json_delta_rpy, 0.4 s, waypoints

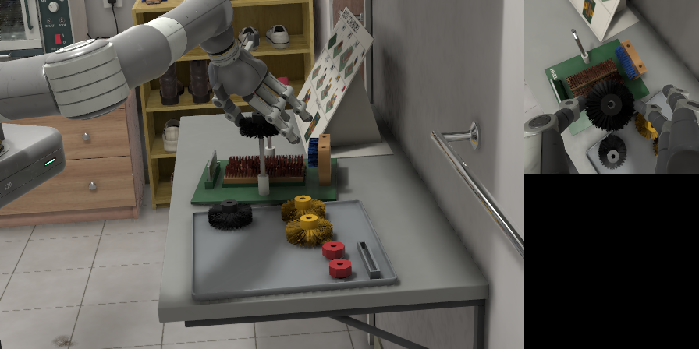R 460 403 174, 14 49 -86, 97 -23 3, 79, tips 0 -54 176, 30 94 177, 0 48 178, -30 95 176. Camera 1124 -1166 690, -37 86 -35, 93 37 -5

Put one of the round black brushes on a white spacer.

{"arm": {"position": {"x": 0.2, "y": -1.1, "z": -36.0}, "rotation": {"roll": -0.1, "pitch": 0.0, "yaw": -0.5}, "grip": 0.42, "thumb": {"thumb_x": 0.0, "thumb_y": 20.9, "thumb_z": -2.9}, "index": {"index_x": 0.0, "index_y": 0.2, "index_z": -0.4}, "middle": {"middle_x": 0.0, "middle_y": -30.4, "middle_z": -6.0}, "ring": {"ring_x": 0.0, "ring_y": 0.0, "ring_z": 0.1}}}
